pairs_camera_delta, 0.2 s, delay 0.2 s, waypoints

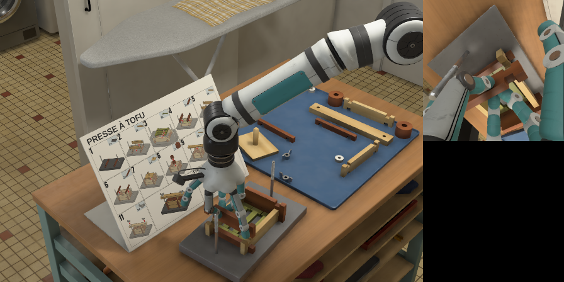R 24 163 1447, 2 81 59, 61 -47 63, 8, tips 0 -11 145, 89 -29 145, 7 10 145, -7 11 145, -89 -29 145. Base. Camera 1086, -1 -81 -59

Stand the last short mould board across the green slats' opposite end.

position x=+0 y=+5 z=+4 rotation rx=-0.1 ry=-0.8 rz=-0.4 grip=-8 thumb thumb_x=+0 thumb_y=+20 thumb_z=-14 index index_x=+0 index_y=+0 index_z=+0 middle middle_x=-8 middle_y=-17 middle_z=-11 ring ring_x=+7 ring_y=-15 ring_z=-10 little little_x=+0 little_y=+0 little_z=+0 | base forward=+0 left=+0 turn_left=+0.0
